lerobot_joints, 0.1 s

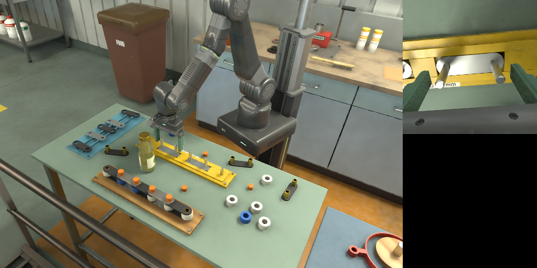R joints -1 36 100 0 44 -18, 491 -60 918, 0 0 -100, 32 -95 0, 102. Torso joints 478. Base. Camera 1015 736 1689, -52 -60 -61, -77 64 3
{"j1.pos": -0.7, "j2.pos": 36.2, "j3.pos": 99.6, "j4.pos": -0.1, "j5.pos": 44.2, "j6.pos": -17.7, "grip.pos": 92, "t1.pos": 478.2, "forward.pos": 0.0, "left.pos": 0.0, "turn_left.pos": 0.0}

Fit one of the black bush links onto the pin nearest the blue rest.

{"j1.pos": -0.7, "j2.pos": 35.6, "j3.pos": 99.4, "j4.pos": -0.1, "j5.pos": 45.0, "j6.pos": -17.6, "grip.pos": 92, "t1.pos": 478.2, "forward.pos": -0.1, "left.pos": 0.1, "turn_left.pos": 0.0}
